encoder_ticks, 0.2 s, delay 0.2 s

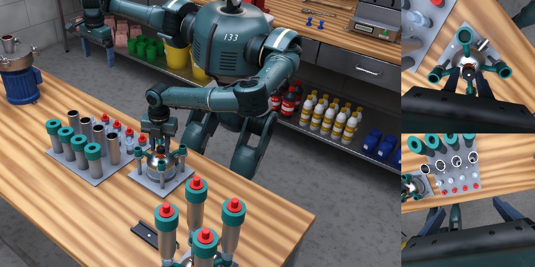R joints 108 77 -82 120 -73 110 -134, 340 -337 319, 0 0 -100, 0 -100 0, 110. L joints 94 12 -107 98 -88 74 110, 401 -9 118, 0 0 -100, -42 91 0, 37. Torso joints 383. Base. Camera 1140 658 949, -65 -45 -61, -59 81 4
3273,2927,1117,3418,1218,3295,527,110,3120,2188,835,3167,1046,2890,3302,37,383,0,0,2048

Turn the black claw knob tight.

3273,2927,1117,3418,1218,3295,528,110,3119,2189,836,3168,1045,2890,3780,37,383,0,0,2048
